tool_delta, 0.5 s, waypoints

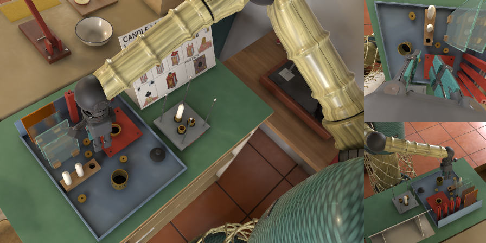R -103 862 438, 1 100 -1, -50 1 87, 32. Base. Camera 1056, 14 85 51, 99 -17 0

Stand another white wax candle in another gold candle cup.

R578491534500501498503 B500500500
